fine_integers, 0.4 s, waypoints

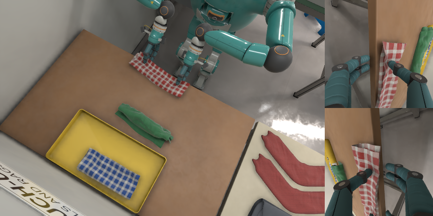R 513 -173 806, 63 -1 -77, -77 3 -63, 30, tips 0 -23 145, 12 23 146, -12 24 146. L 528 14 804, 65 0 -76, 76 -2 65, 42, tips 0 30 145, 12 -29 147, -12 -29 147. Base. Camera 974 101 1669, -31 -10 -95, -49 87 7
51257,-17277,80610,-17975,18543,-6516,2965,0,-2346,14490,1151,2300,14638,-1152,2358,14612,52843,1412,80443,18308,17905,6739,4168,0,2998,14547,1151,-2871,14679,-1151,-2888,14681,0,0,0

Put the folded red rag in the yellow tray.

51644,-17215,80552,-17910,18467,-6652,2117,0,-1920,14518,1152,1827,14647,-1151,1865,14536,52851,1417,79944,18310,17899,6735,4179,0,3012,14546,1152,-2888,14675,-1152,-2913,14682,0,1,0
